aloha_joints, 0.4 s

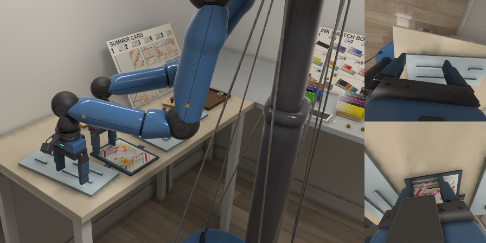R joints -40 25 59 0 -83 53, 465 102 20, 1 0 -100, -23 -97 0, 65. L joints 20 1 100 0 -102 -124, 422 341 72, -1 0 -100, 97 -23 0, 94. Torso joints 766. Base. Camera -244 1160 810, 32 -82 -48, -92 -39 5
[0.351, 0.026, 1.745, -0.002, -1.776, -2.159, 1.00, -0.690, 0.434, 1.021, -0.002, -1.449, 0.927, 0.70, 0.766, 0.000, 0.000, 0.000]

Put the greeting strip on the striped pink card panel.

[0.351, 0.026, 1.745, -0.001, -1.776, -2.159, 1.00, -0.690, 0.436, 1.018, -0.002, -1.448, 0.927, 0.85, 0.766, 0.000, 0.000, 0.000]
